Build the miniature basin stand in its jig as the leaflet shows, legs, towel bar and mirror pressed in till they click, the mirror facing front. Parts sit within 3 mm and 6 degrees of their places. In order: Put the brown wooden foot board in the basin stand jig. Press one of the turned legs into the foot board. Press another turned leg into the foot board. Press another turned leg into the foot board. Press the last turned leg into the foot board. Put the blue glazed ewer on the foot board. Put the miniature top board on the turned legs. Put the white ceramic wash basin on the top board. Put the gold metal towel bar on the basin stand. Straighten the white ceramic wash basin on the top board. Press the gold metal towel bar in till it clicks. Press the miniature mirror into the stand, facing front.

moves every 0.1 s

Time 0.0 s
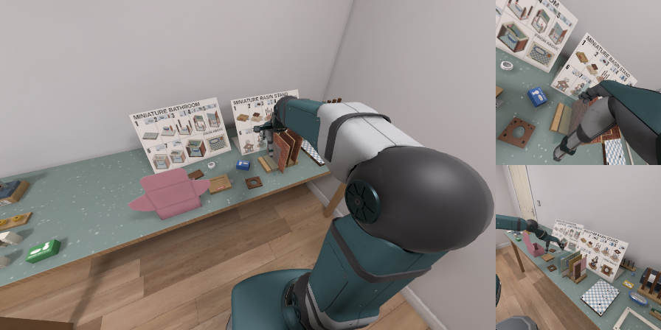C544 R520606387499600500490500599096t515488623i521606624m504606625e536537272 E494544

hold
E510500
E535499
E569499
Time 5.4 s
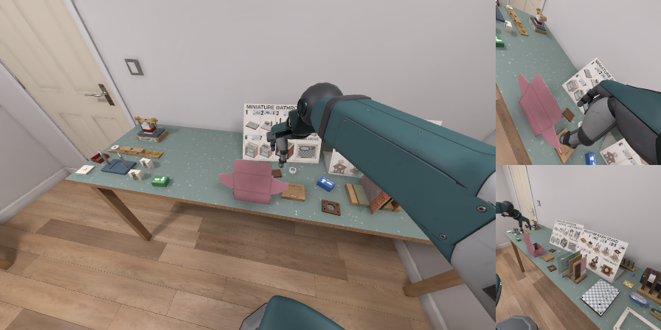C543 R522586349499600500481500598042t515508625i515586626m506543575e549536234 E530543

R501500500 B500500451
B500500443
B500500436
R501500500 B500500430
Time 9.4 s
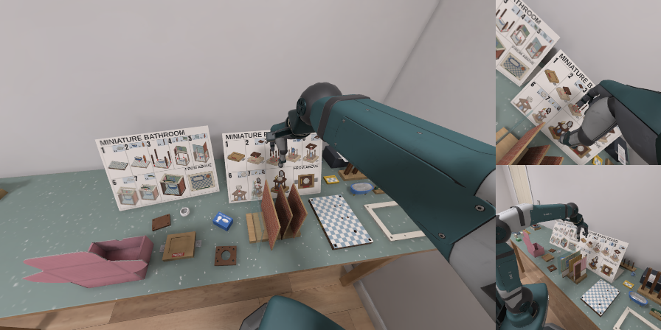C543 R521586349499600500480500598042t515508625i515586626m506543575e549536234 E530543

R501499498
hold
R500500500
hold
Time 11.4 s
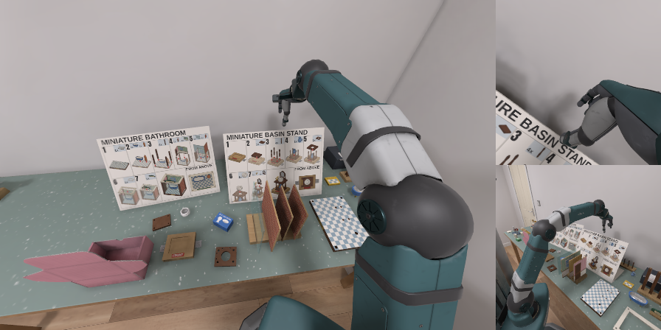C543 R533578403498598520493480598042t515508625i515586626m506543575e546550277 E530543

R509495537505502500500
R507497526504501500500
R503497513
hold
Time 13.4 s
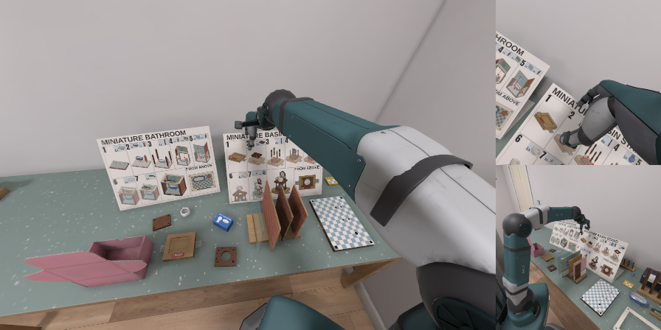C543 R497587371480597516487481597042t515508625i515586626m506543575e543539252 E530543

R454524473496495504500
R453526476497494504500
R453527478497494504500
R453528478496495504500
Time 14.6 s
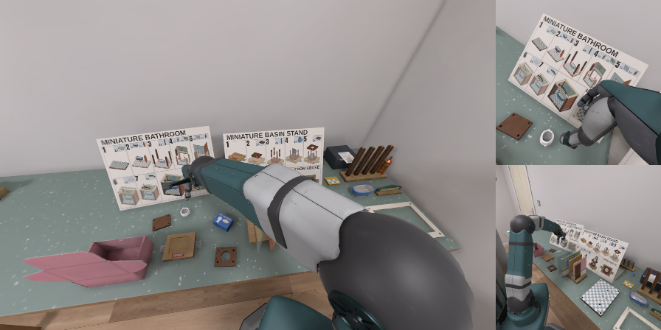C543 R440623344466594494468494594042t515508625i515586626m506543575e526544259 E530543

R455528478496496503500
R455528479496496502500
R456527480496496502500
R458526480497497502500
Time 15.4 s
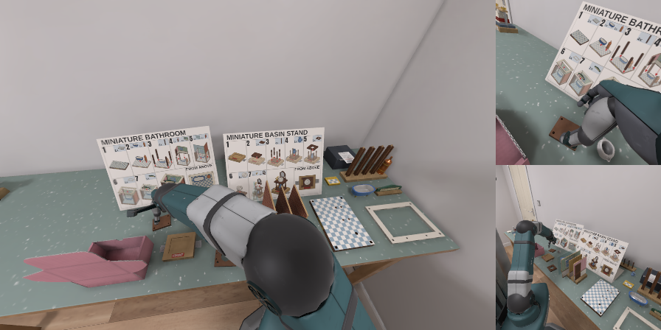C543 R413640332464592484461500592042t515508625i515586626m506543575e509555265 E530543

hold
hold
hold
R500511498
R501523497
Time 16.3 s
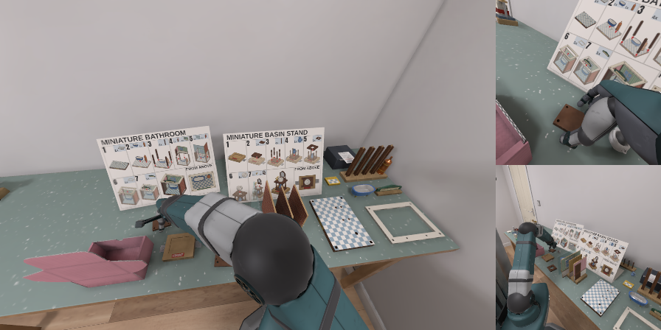C543 R413653331463592484461500592042t515508625i515586626m506543575e505558267 E530543

R500507500
R501502500
hold
Rt499506500i500496500
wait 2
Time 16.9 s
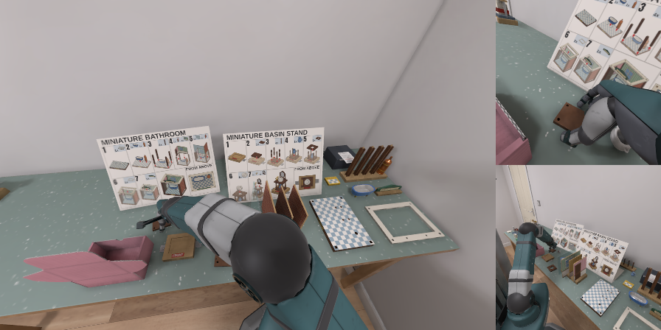C543 R413654331463592484461500592037t516511625i515584626m506543575e505559268 E530543

Ri500496500
Rt499504500i500496500
Ri500496500
Rt499498500i500496500
Ri500495500
hold
Ri500495500
Ri500495500
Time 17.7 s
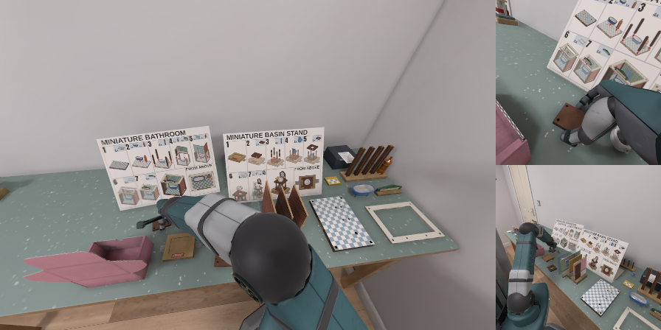C543 R413653331463592484461500592034t516511625i515578626m506543575e505559268 E530543

Ri500494500
Ri500494500
Ri500494500
Ri500493500
Ri500492499
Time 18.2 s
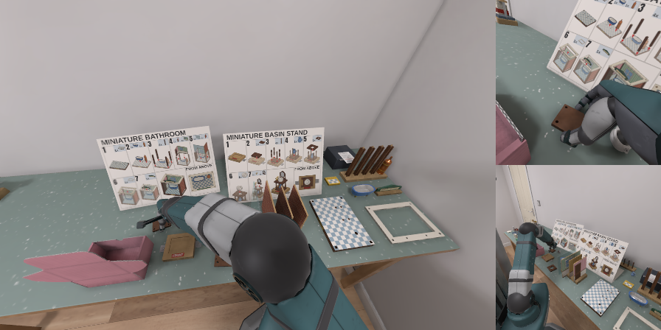C543 R413653331463592484461500592033t515510625i515573626m506543575e505559268 E530543

Rt500506500m500500499
Rt501512499i501490497m500500497
Rt501517498i501487496
Ri501488497m500500497
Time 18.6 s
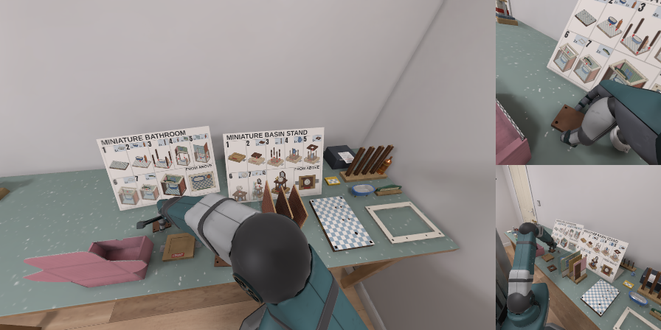C543 R413654331463592484461500592032t515510624i515571625m506543573e505559268 E530543

Ri501487497m500500497
Rm500500497
Rm500500497
R501501500
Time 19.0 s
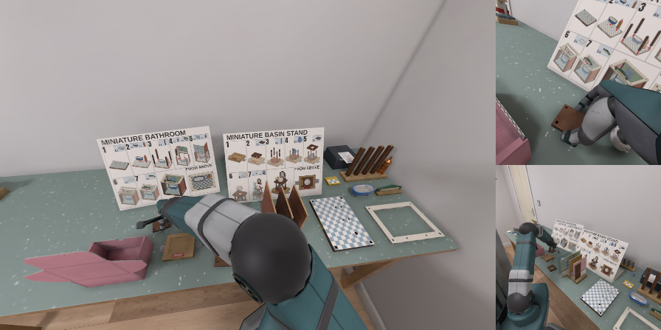C543 R413654331463592484461500592031t515511624i515571625m506544568e505559268 E530543

R504494499m500500497
R510486496
R520479492500501500500m500500497
R529477488500502500500
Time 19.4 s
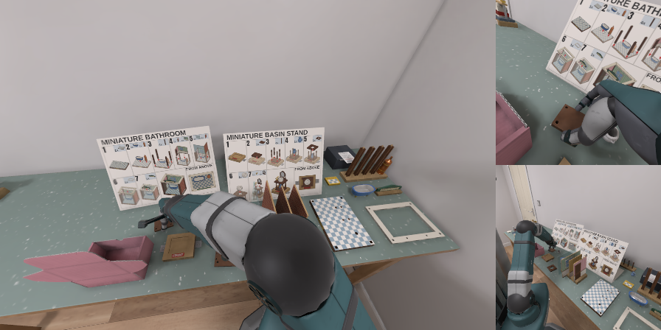C543 R419648328463592485462500592031t515511624i515571625m506544565e509555265 E530543

R532477487500502500500
R529479487499502500500m500501498
R522484490
R515490493
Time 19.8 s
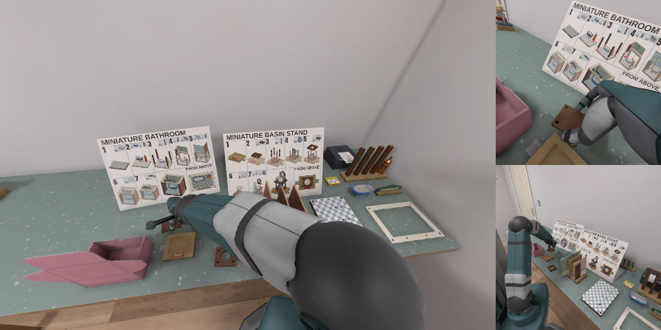C543 R430640324462591485464500593031t515511624i515571625m506544563e519546258 E530543

R508495497500500499500
R503498499
Rt499515498
hold
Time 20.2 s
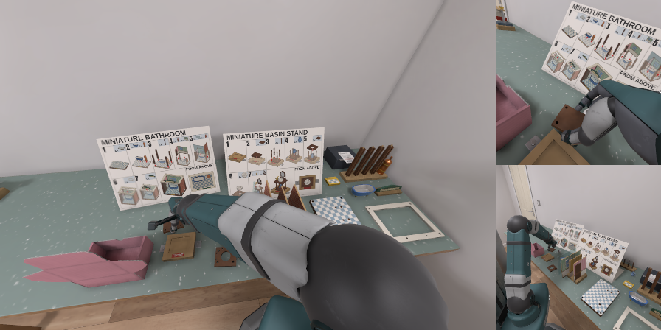C543 R431639323463592485464500593031t515511624i515571625m506545563e521545256 E530543

B499500499
B491500493
B477500483
B462501476
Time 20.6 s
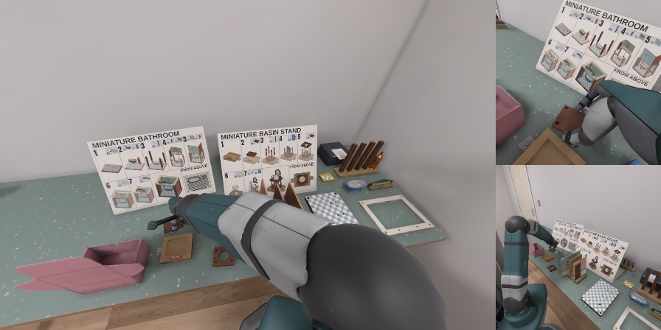C543 R431639323463592485464501593031t514511624i515571625m506545563e521545257 E530543

R499499498 B450500473
B444500468
R501500501t502515499 B445500466
R501500501 B451500467
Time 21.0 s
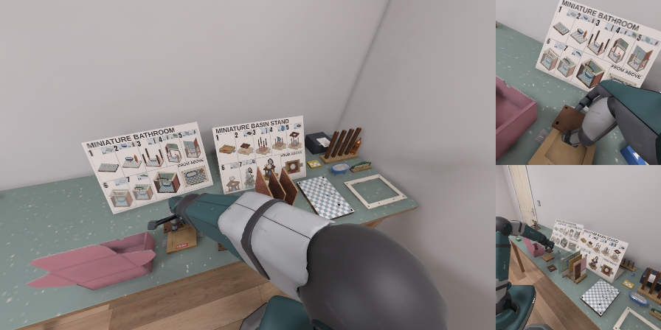C543 R431639323463592485464500593031t514511624i515571625m506545563e522545259 E530543

B461499474
B476499485
R500500500
hold
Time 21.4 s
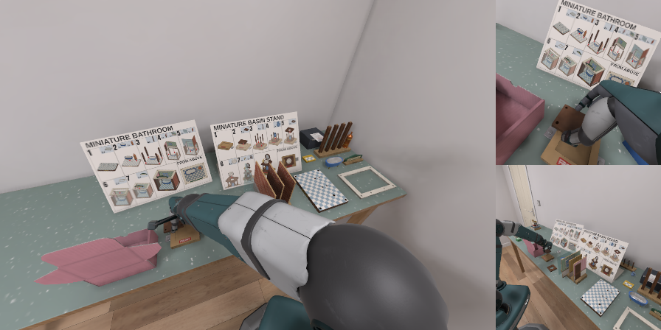C543 R431639323463592485464500593031t514511624i515571625m506545563e521545256 E530543

hold
hold
R510506497500501500500 B500500500
R520513496499502500500
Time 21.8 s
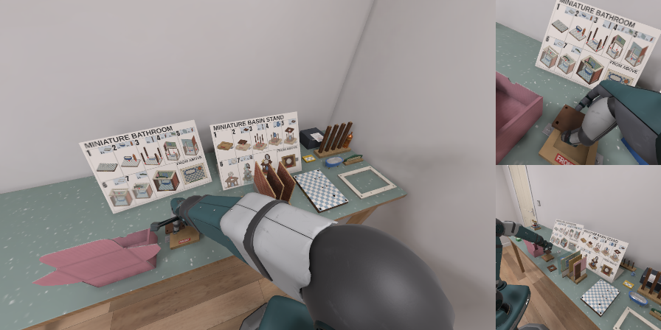C543 R434641322463592485465501594031t514511624i515571625m506545563e522545256 E530543

R519516495499502500500
R513516496
R507511498
R503503500500500499500
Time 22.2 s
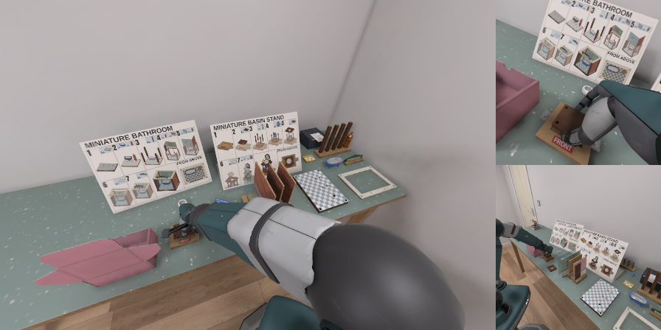C543 R439646321463592486466501594031t514511624i515571625m506545563e523544256 E530543

hold
hold
hold
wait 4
R499503499499501501500
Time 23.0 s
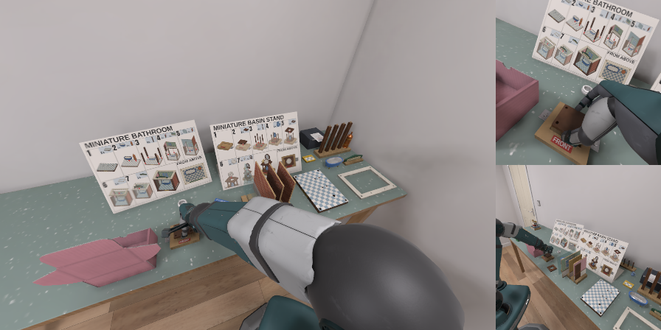C543 R439646321463592485466502594031t514511624i515571625m506545563e523544256 E530543

R499506499
R499506499
R500505500
R500504500
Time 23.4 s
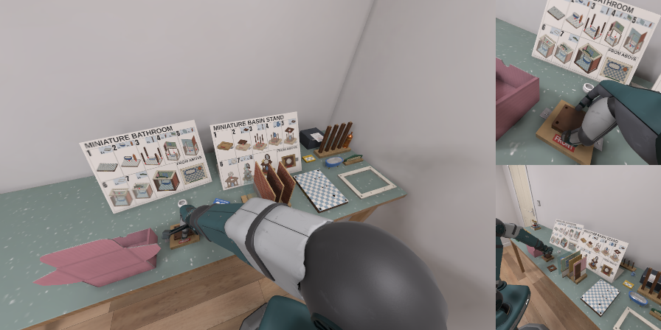C543 R438649321463592485467502594031t514511624i515571625m506545563e521545257 E530543

R500504500
hold
hold
Rt500508500i501493499
Rt500501500i499500500
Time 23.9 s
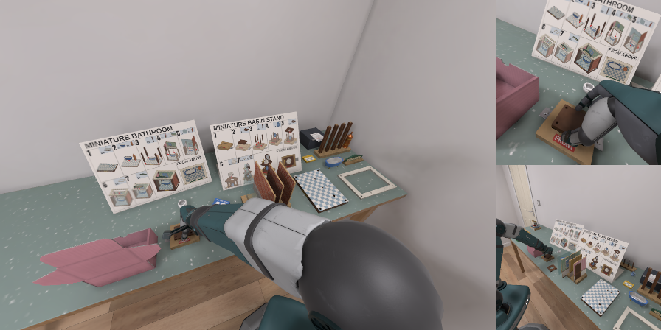C543 R438649321462591485467502594032t514510624i515571625m506545563e521545257 E530543

Rt500498500i500502500
Rt500496500i500505500
Rt500496500i500511500m500499503
Rt501498500i500513500m500499506
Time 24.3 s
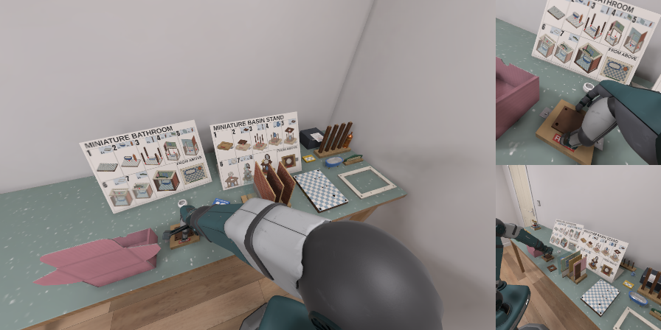C543 R438649321462591485467502594037t514507624i515574625m506544563e521545257 E530543

Rt501503500i500512500m500500507
Rt501506500i501509500m500500506
Ri500501500m500500505
Rt500505500i500497500m500500504
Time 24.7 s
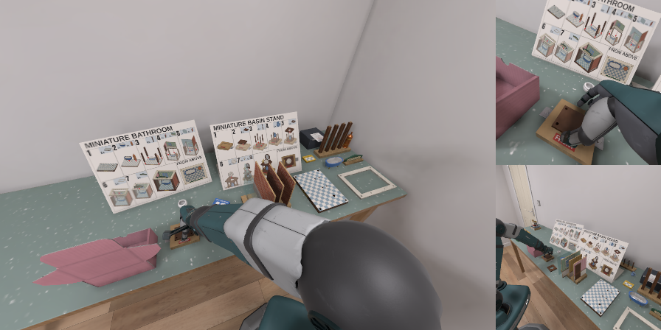C543 R438649321463591485467502594039t516510624i515585625m506543572e521545257 E530543

Rt500504500i500496500
hold
Rt499503500
R501497500
R501490501
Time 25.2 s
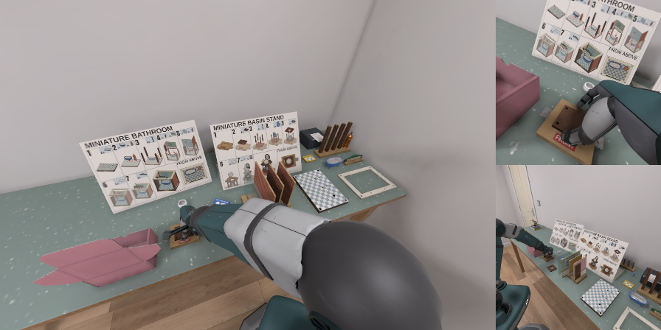C543 R438649321463592485467502594036t516512624i515582625m506544574e521545257 E530543

R500486501
R500486500t500499500
R500490500t500498500
R500495500
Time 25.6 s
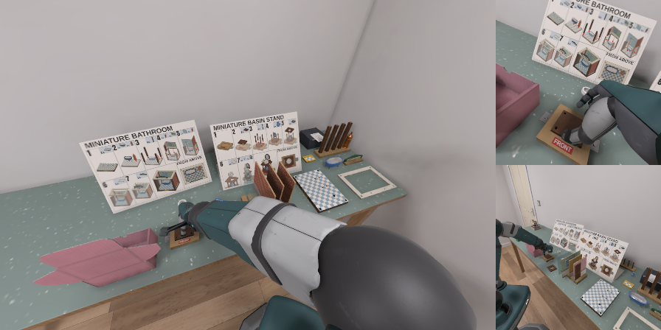C543 R438644321463591485467502594035t515513624i515582625m506544574e523544255 E530543

hold
hold
Rt500499500i500501501
Rt500494501i499507501
Rt500486501i499515501
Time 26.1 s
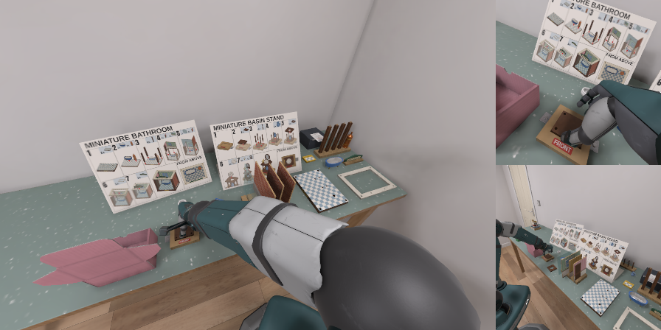C543 R438643321463591485467502594043t515508625i515588626m506544574e524544255 E530543

Rt500480499i500517499
Rt501483497i501514497
hold
Rt500495499
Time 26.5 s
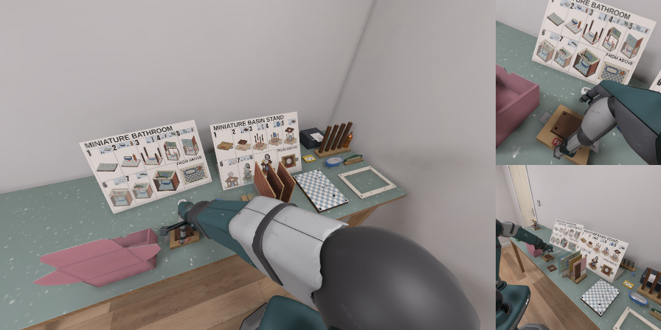C543 R438643321463591485467502594068t516489623i515601625m506544574e524544255 E530543

hold
hold
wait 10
R506497495t500512501i500494500
R513493490t500517500i499489500
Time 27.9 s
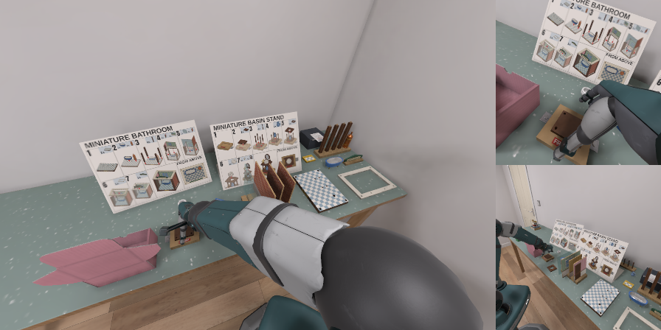C543 R439643320463592485467502594066t515491624i515600626m506544574e524543254 E530543

R519490486t500515498i500489499
R520490485t500511492i500490490
R516492487499501500500t501512484i501488482
R512494490t501510486i501490485
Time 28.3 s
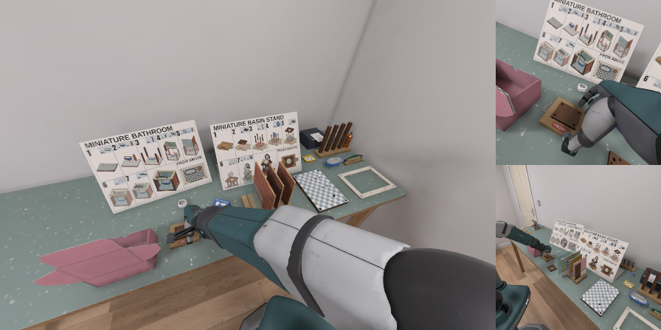C543 R447639314462591485468502595037t516511616i515581616m506544574e531540248 E530543

R506497495t500511491i501491492
Rt500511496i501490498
Rt501511499i501489500
Rt500500499i500499499
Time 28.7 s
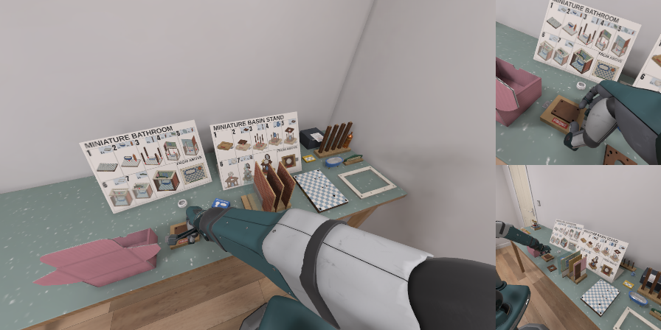C543 R448639313462591485468503595017t516524606i517569608m506544574e533539247 E530543

R500499500t500501499i500499499m500500498
R500498500t501504500i501497500m500500501
R500496500t500498500i501496500m500500501e500496500
R500493500t500501499i501493498m500500498e500492500
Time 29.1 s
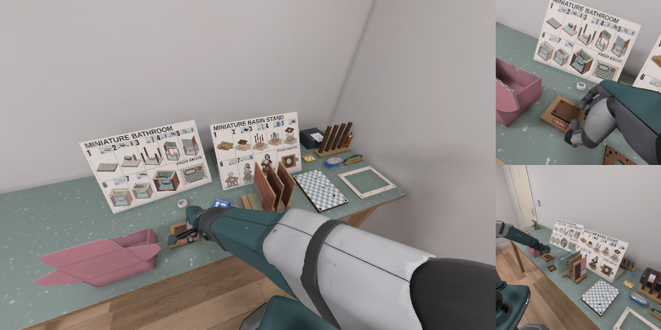C543 R448638313462591485468503595013t517526606i518566607m506544574e533539247 E530543

R500489500t500499500i499500500m499500500e500488500
R500485500t501504500i500499500m500500499e500485500
R500481500t501504501i500501502m500500502e500481500
R501478500t500501500i500498500m500500501e500479500
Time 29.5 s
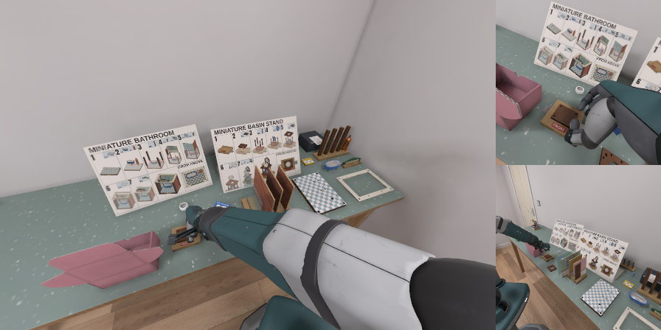C543 R448638313462591485468503595011t517528606i518564607m506544573e533539247 E530543

R501475500t500504498i500496498m500500498e501478499
R500474500t500501500i500501500m500500501e502478498
R500476500m500500501e501479499
R500479500e500479500
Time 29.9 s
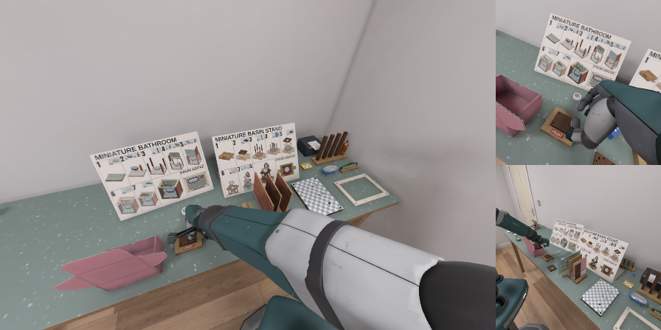C543 R448637313462591485468503595009t517530606i518564607m506543574e534539246 E530543

R500480500e500479500
R500479499e500479500
R500478499e500479500
R501480500e500479500
